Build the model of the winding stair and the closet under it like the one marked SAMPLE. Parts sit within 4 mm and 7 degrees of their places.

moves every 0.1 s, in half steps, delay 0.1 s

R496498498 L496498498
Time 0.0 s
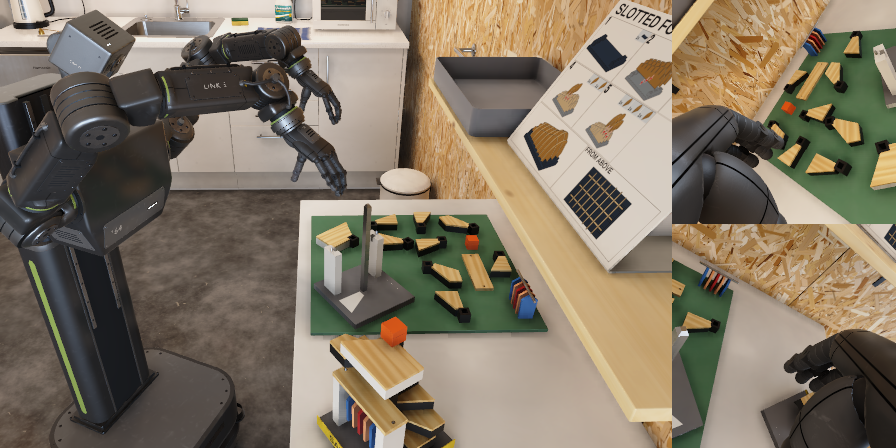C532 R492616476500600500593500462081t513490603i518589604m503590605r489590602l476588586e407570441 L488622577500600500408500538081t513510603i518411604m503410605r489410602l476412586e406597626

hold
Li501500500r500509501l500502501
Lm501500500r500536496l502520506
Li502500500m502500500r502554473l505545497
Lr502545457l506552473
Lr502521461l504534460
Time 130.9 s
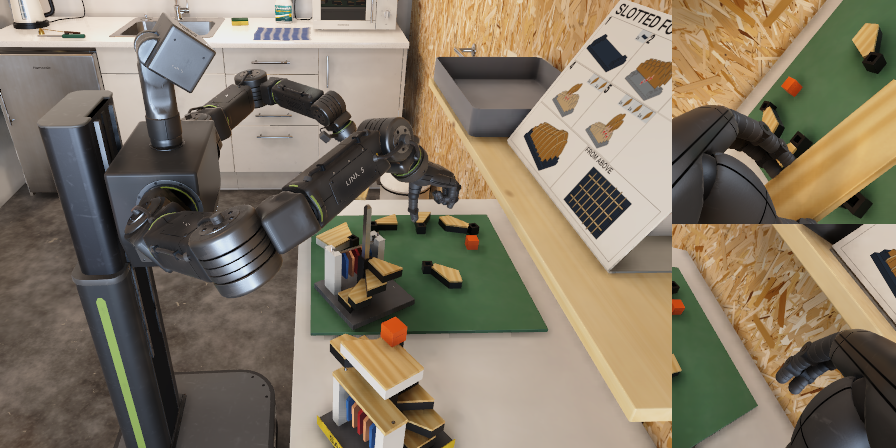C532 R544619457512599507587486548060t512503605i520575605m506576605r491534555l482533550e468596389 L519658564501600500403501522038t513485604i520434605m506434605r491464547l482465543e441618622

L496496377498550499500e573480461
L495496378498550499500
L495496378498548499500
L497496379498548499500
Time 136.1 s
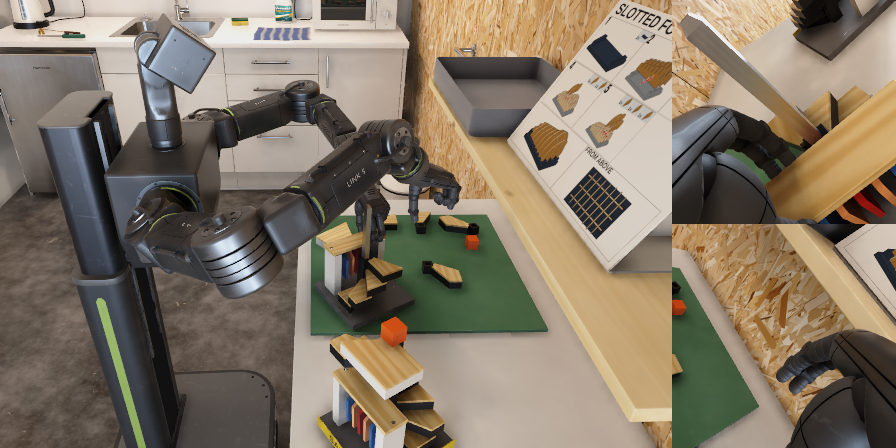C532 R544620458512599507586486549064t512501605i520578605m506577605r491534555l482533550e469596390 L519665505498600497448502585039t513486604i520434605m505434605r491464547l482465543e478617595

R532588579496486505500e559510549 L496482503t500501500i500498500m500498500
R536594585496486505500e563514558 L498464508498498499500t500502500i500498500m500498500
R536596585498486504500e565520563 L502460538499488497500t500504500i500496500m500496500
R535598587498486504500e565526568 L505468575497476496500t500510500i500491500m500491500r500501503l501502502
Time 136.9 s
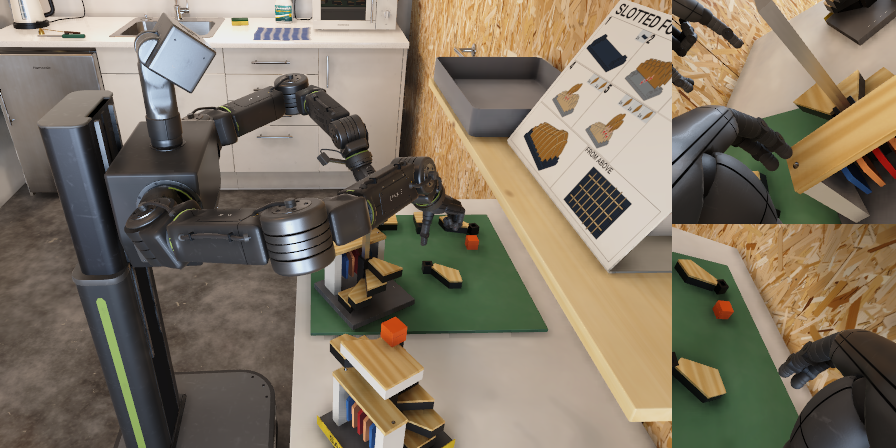C532 R555649483505600504579493561073t512496605i520582605m506582605r491534555l482533550e488602408 L520659520501600495435505576060t513497605i520424605m505424605r491466550l482466545e468615605

R537598586496486503500 L513502634498460495500r500500503l501500501e413510563
R536598585496486503500 L513504634498460495500r500500502l501500501
R536598585496486503500 L513504634498458495500
R534592580496486503500 L513504634498458495500r500500501l500500501
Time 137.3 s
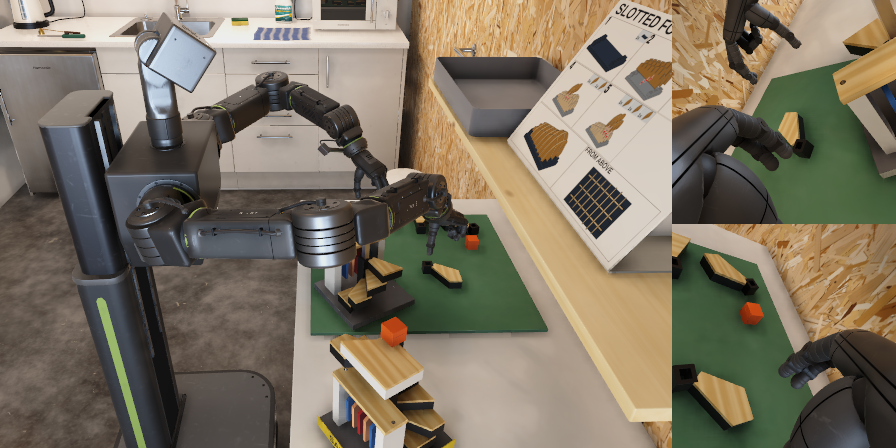C532 R561665497502600502573497568073t512496605i520582605m506582605r491534555l482533550e496611423 L523660542506600493420508560061t513498605i520424605m505424605r491466554l482467548e453617616

R528578568497488501500 L514504632501458494500l500500501
R522558552497492501500 L514504632501460494500l500500502
R512536530 L513502629501460494500
L512502622501462494500
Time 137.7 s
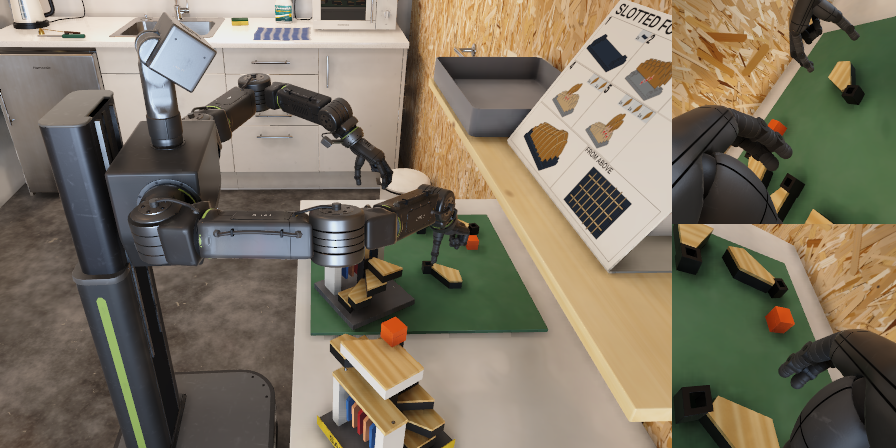C532 R566678508500600500569500572073t512496605i520582605m506582605r491534555l482533550e500621438 L525661561510599494410511542061t513498605i520424605m505424605r491466555l482467549e440621623

L508502601502468496500
L507502576502474496500
L503500546
hold
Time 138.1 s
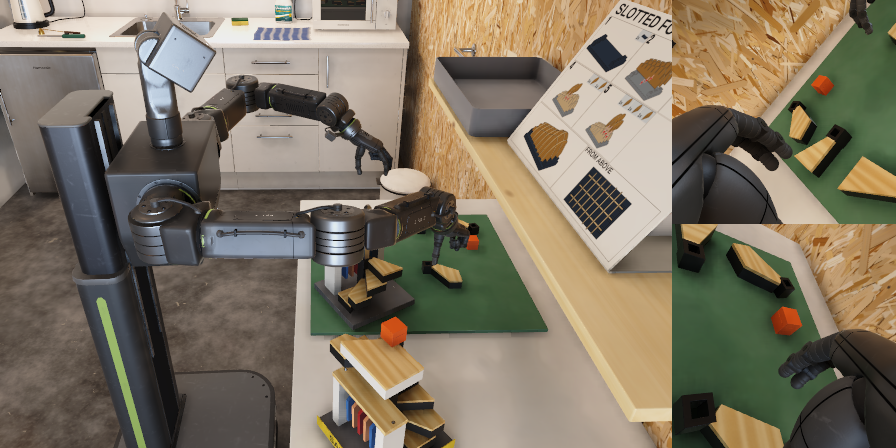C532 R567681511500600499568501573073t512496605i520582605m506582605r491534555l482533550e501623441 L526661582514599496403514522061t513498605i520424605m505424605r491466555l482467550e432623625

L499498506
hold
hold
hold
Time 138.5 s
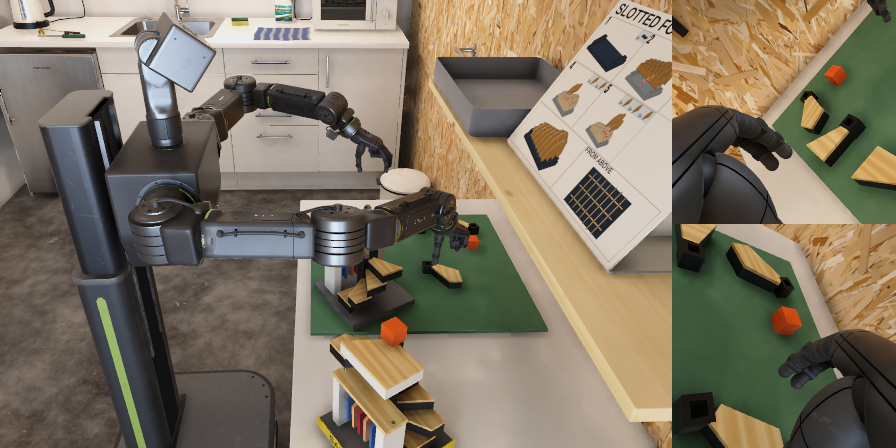C532 R567681511500600499568501573073t512496605i520582605m506582605r491534555l482533550e501623441 L527661585514599497403515518061t513498605i520424605m505424605r491466555l482467550e431623625

hold
R497498496 L498498495
R498496495
L498496495
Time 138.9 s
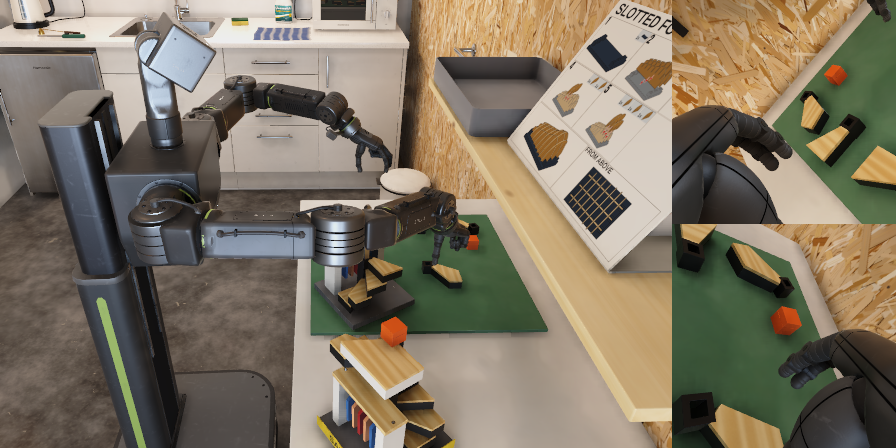C532 R567681511500600499568501573073t512496605i520582605m506582605r491534555l482533550e501623441 L527661585514599497403515518061t513498605i520424605m505424605r491466555l482467550e431623625

hold
hold
hold
hold
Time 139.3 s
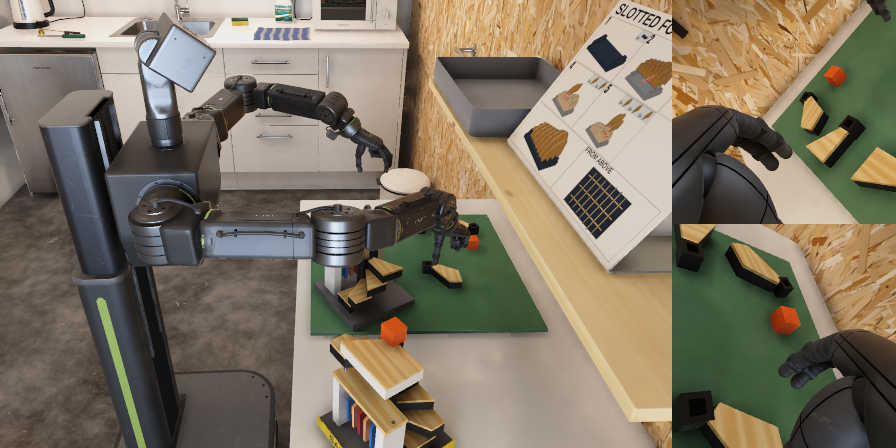C532 R567681511500600499568501573073t512496605i520582605m506582605r491534555l482533550e501623440 L527661585514599497403515518061t513498605i520424605m505424605r491466555l482467550e431623625

hold
hold
hold
R496518498t500503500i500497500m500497500
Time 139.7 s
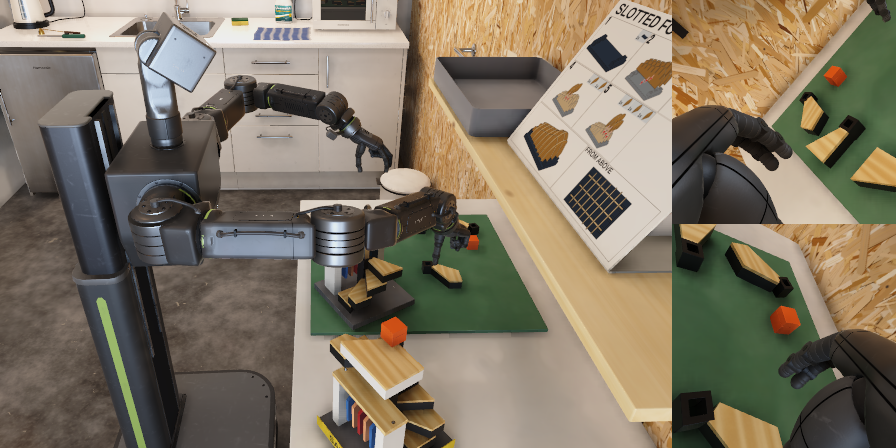C532 R567681511500600499568501573073t512496605i520582605m506582605r491534555l482533550e501623440 L527661585514599497403515518061t513498605i520424605m505424605r491466555l482467550e431623625

R496538500503498499500t500504500i500495500m500495500e501518507
R496556500t500504500
R496564500t500504500i500495500m500495500
R496558498t500504500i500495500m500495500
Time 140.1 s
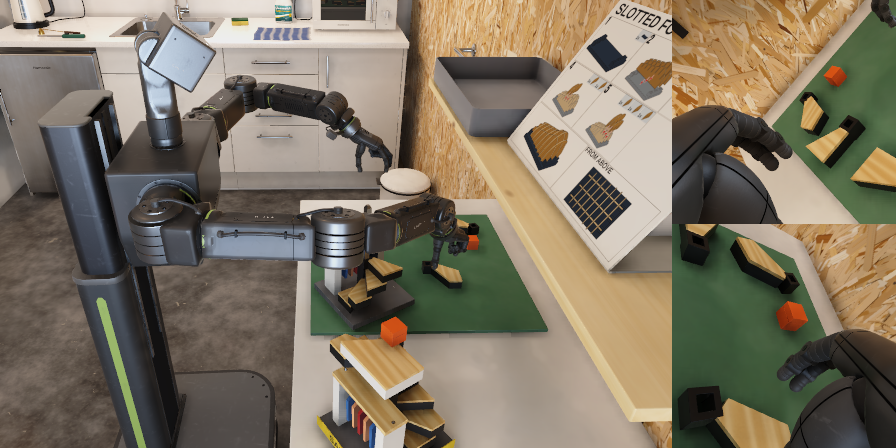C532 R567686511500600500568500574065t512500605i520578605m506577605r491534555l482533550e501625441 L527661585514599497403515518061t513498605i520424605m505424605r491466555l482467550e431623625

R496548498t500504500i500495500m500495500
R497528496t500504500i500495500m500495500
Rt500504500i500495500m500495500
R499502497t500504500i500495500m500495500
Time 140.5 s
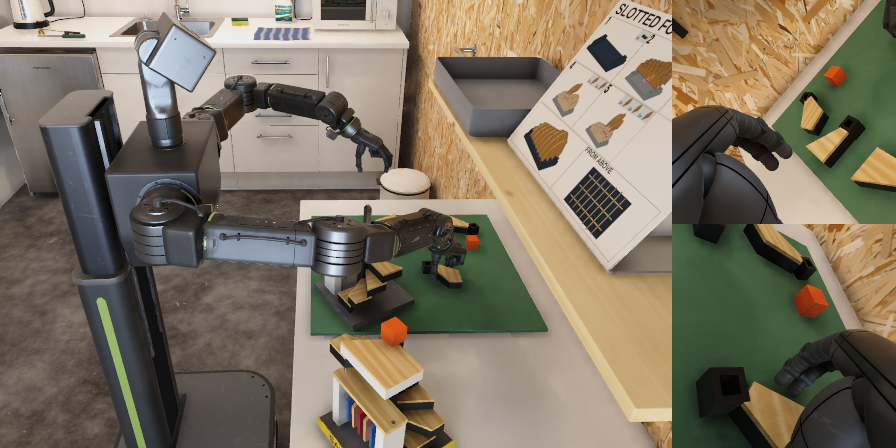C532 R567694511500600500568500574055t512504605i520572605m506572605r491534555l482533550e501630442 L527661585514599497403515518061t513498605i520424605m505424605r491466555l482467550e431623625

Rt500504500i500495500m500495500
Rt500504500i500495500m500495500
Rt500504500i500495500m500495500
Rt500504500i500495500m500495500
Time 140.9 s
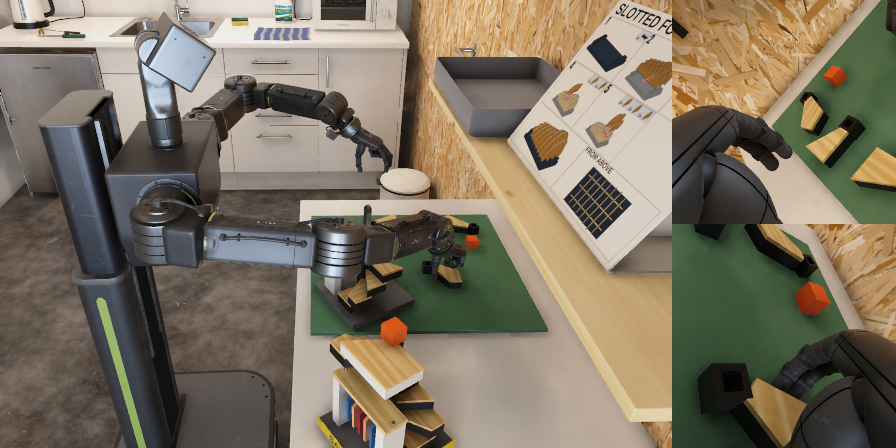C532 R567695511500600500568500574044t512509605i520566605m506566605r491534555l482533550e500631442 L527661585514599497403515518061t513498605i520424605m505424605r491466555l482467550e431623625

Rt500504500i500495500m500495500
Rt500504500i500495500m500495500
Rt500505500i500495500m500495500
Rt500505500i500495500m500495500
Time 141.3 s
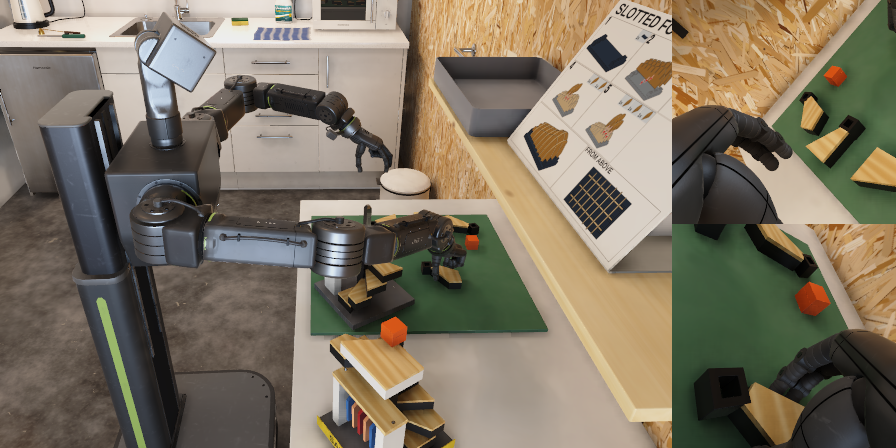C532 R567695511500600500568500574034t512513605i520560605m506560605r491534555l482533550e500631442 L527661585514599497403515518061t513498605i520424605m505424605r491466555l482467550e431623625

Rt500500499i500495500m500499500
Ri500495500
Ri500494500
Rt500503500i500499500m500498499
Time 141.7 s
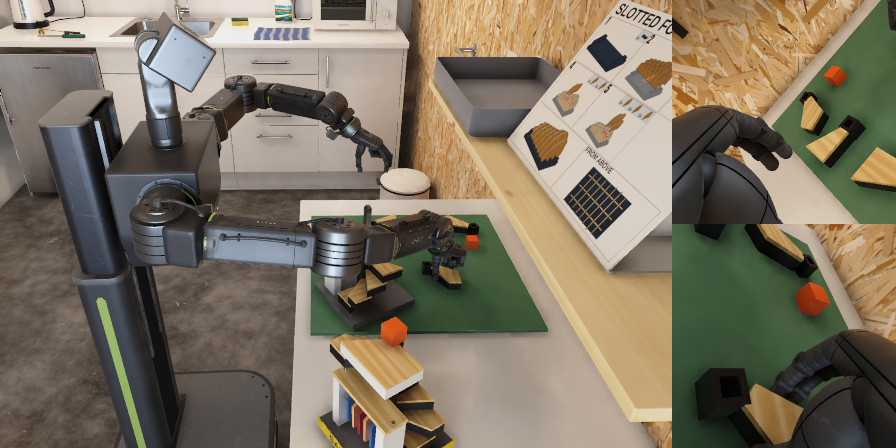C532 R567695511500600500568500574030t513513604i520554606m506558606r491534555l482533550e500631442 L527661585514599497403515518061t513498605i520424605m505424605r491466555l482467550e431623625

Rt501510499i499498498m500495498r500500499
Rt501513498i499497498m500494498r500500498l501500498
Rt501513498i499495498
Rt501513498i499494499m499493498r500500498
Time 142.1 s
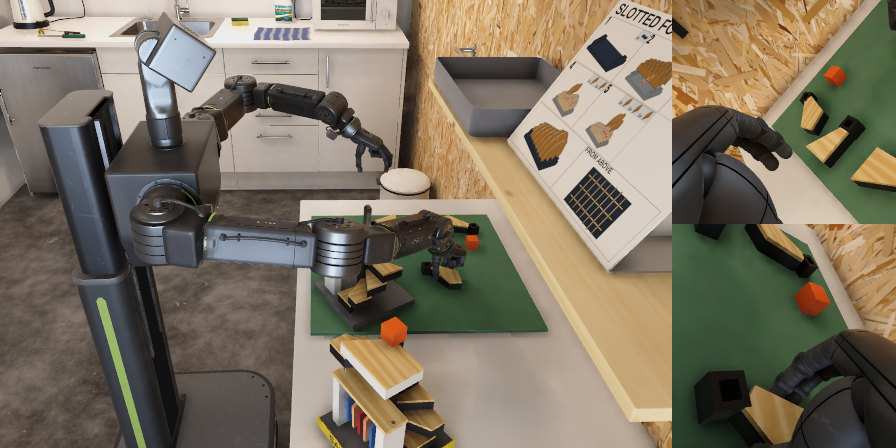C532 R567695511500600500568500574028t513515604i520553605m506557605r491534554l482533549e500631442 L527661585514599497403515518061t513498605i520424605m505424605r491466555l482467550e431623625

Rt501515497i499493498m499492497r500500498l501500498
Rr500500498
Rt501516497i499492498m500491497r500500498l500500498
Rt501517497r500500498l500500498
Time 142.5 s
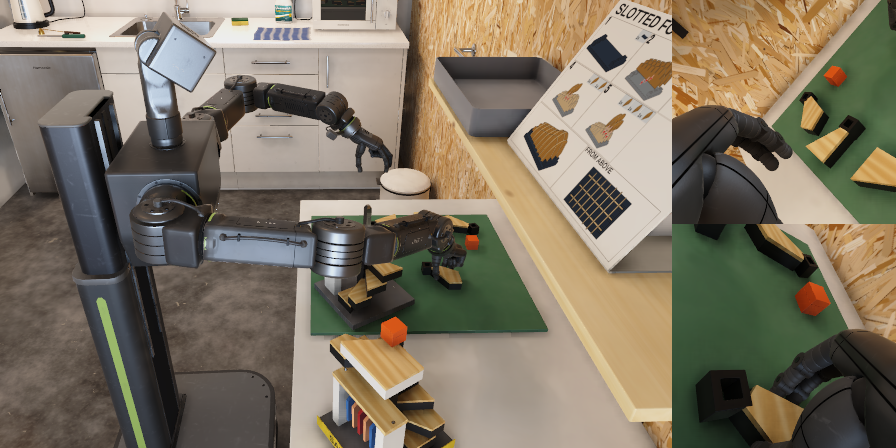C532 R567695511500600500568500574026t513516604i520553605m505557605r491534552l483533547e500631442 L527661585514599497403515518061t513498605i520424605m505424605r491466555l482467550e431623625

R496496498i499492498r500500498
R496480498t501518496r500500498l500501498
R496458498i499491497m499491497r500501498
R486426491500496500500r500501498
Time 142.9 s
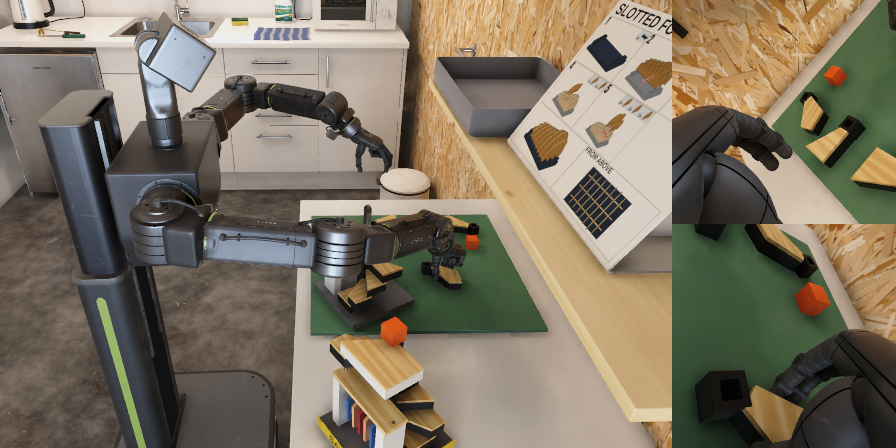C532 R567694511500600500568500574026t513516604i520553605m506557605r492534550l482533545e501630442 L527661585514599497403515518061t513498605i520424605m505424605r491466555l482467550e431623625

R474400481500490500500t501519496m499490497l500501499
R458380472500482500500r500501499e491432439
R448370465499478502500t501522495i498490497m500489496r500501499e487430434
R443366462499474502500l500501499e480430433
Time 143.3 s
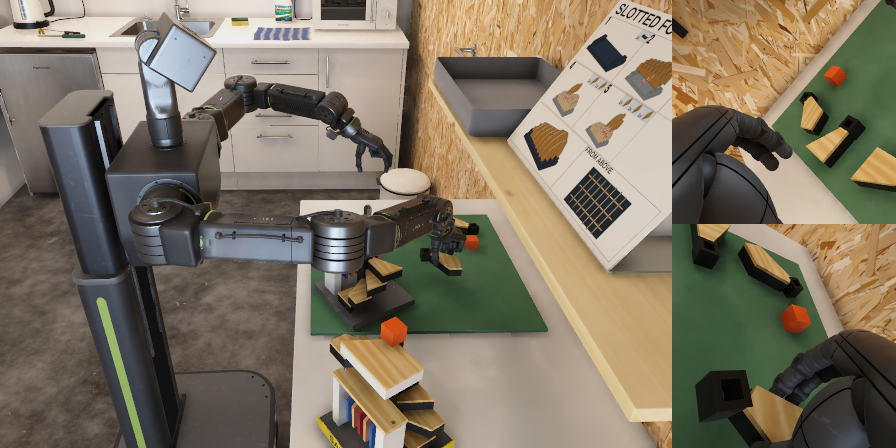C532 R564681509501600500564499576026t513516604i520553605m505556606r492535548l482534543e500623436 L527661585514599497403515518061t513498605i520424605m505424605r491466555l482467550e431623625

R443364462499474502500r500501499
R441364461499474502500
R441364461499474502500
R441364461501474503500e473450454
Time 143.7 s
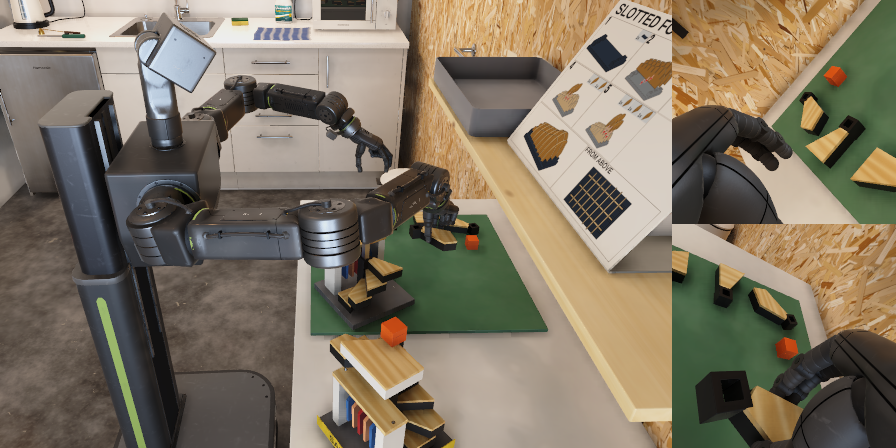C532 R555659503500600500553500585026t512516604i519553606m506556606r492536547l481535542e497612425 L527661585514599497403515518061t513498605i520424605m505424605r491466555l482467550e431623625

R441364461501474503500e472450461
R441366461499472502500e471452467
R436372462499472502500e473456472
R416408467499472502500e471470462
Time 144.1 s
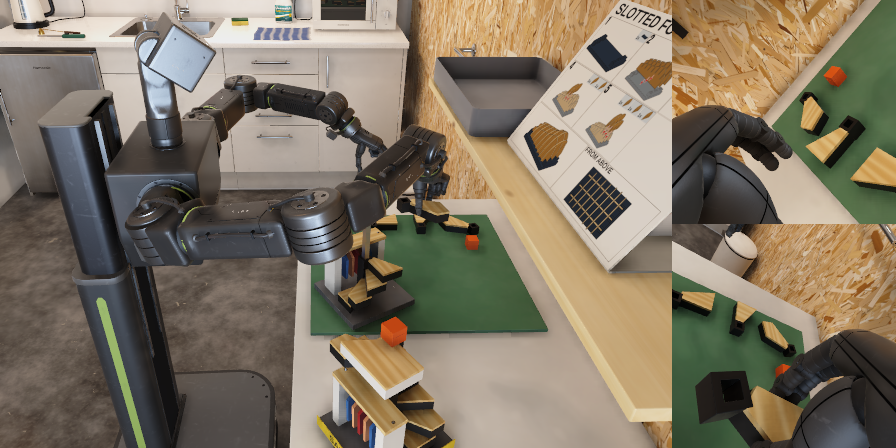C532 R546638497500600500541500591026t512516604i519553606m506556606r492536547l481535542e492603417 L527661585514599497403515518061t513498605i520424605m505424605r491466555l482467550e431623625

R396450478499472502500e470486451
R402496488499476502500e475502453
R426524492499484502500
R458528496
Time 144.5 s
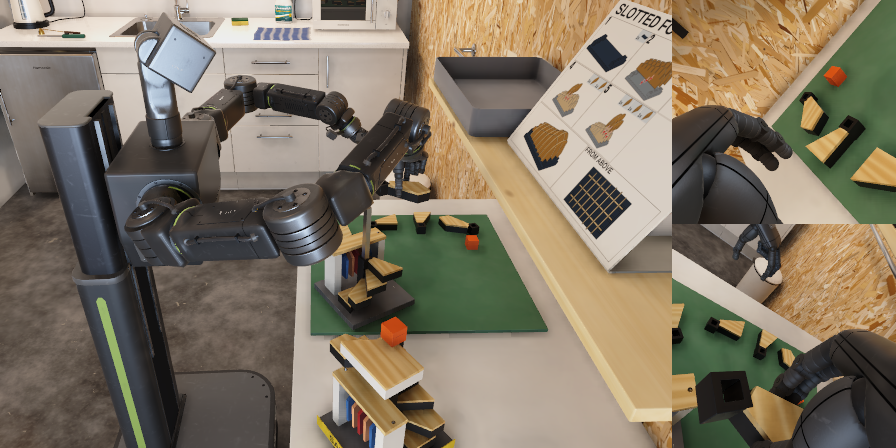C532 R532627493500600500527500596026t512516604i519553606m506556606r492536547l481535542e488600410 L527661585514599497403515518061t513498605i520424605m505424605r491466555l482467550e431623625

hold
hold
R496502498502498501500
hold
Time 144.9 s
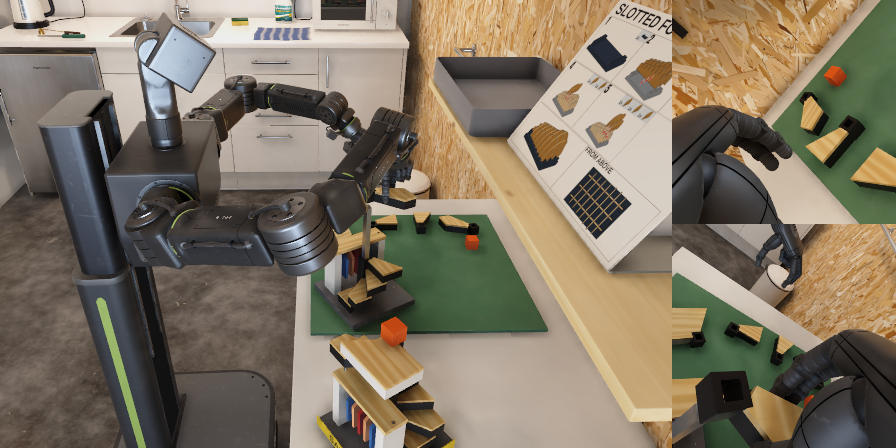C532 R527630492500600499523501597026t512516604i519553606m506556606r492536547l481535542e487601407 L527661585514599497403514518061t513498605i520424605m505424605r491466555l482467550e431623625

hold
R498498499500500500500
R499502497499502497500
R497508496499502493500
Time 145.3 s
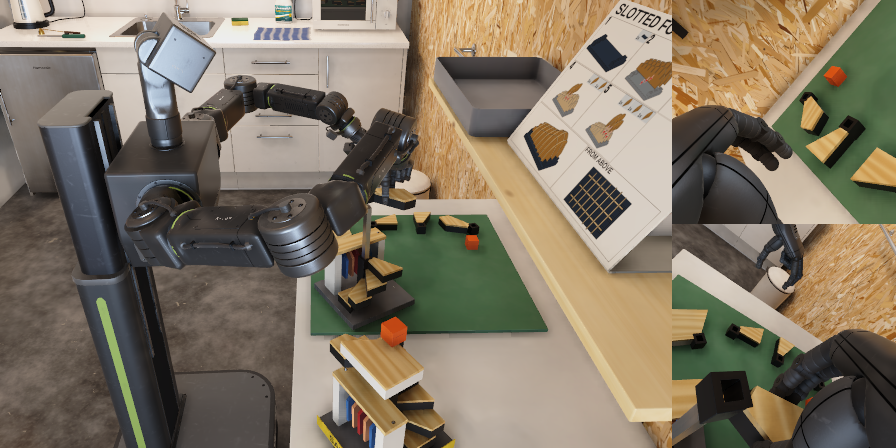C532 R527631493499600500523500597026t512516604i519553606m506556606r492536547l481535542e487601407 L527661585514599497403515518061t513498605i520424605m505424605r491466555l482467550e431623625

R497514496500504491500
R497518496
R497520496500502496500
R496522498
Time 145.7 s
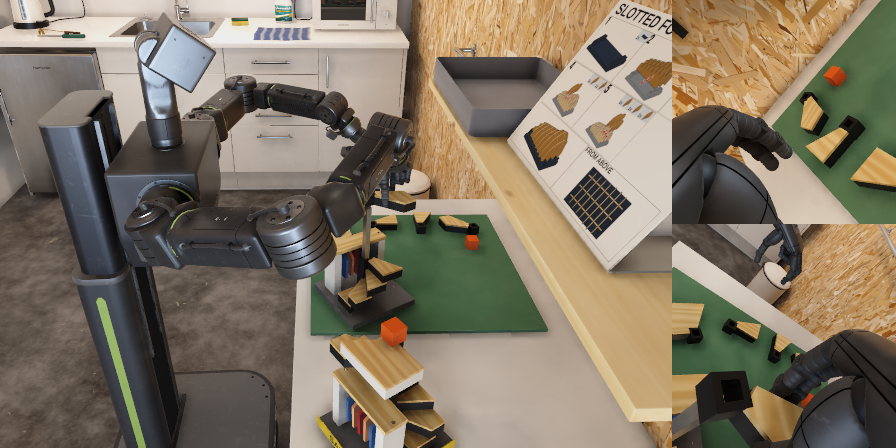C532 R527632492503600500524499597026t512516604i519553606m506556606r492536547l481535542e486602406 L527661585514599497403515518061t513498605i520424605m505424605r491466555l482467550e431623625

R498518499
hold
hold
hold
